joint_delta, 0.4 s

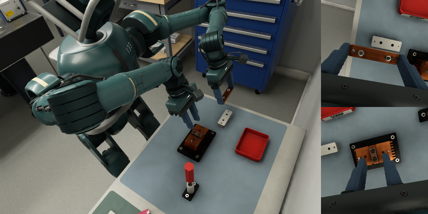R joints 123 8 -109 114 -85 70 103, 380 28 128, 35 0 -94, 0 -100 0, 29. L joints 88 60 -80 129 -102 90 69, 410 215 111, 31 0 -95, 1 -100 1, 85. Torso joints 376. Base. Camera 622 -361 704, -48 49 -73, 80 58 -13

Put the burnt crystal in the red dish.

R494474477507472475533500 L501500501501502501500461
